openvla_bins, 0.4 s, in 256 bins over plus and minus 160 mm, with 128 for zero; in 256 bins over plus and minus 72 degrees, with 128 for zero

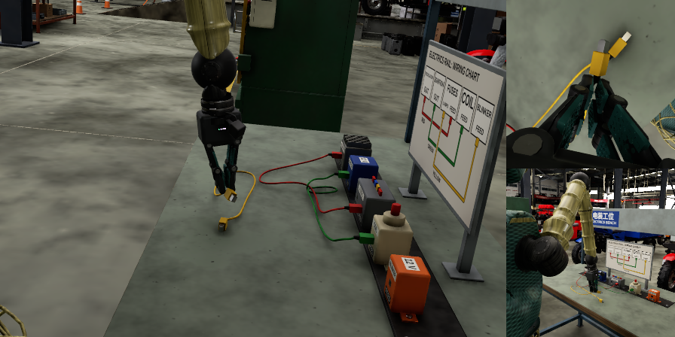R -58 26 1185, 7 94 33, -97 15 -21, 6. Camera 477, 9 -94 -32

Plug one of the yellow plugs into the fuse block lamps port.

170 123 149 115 76 139 1
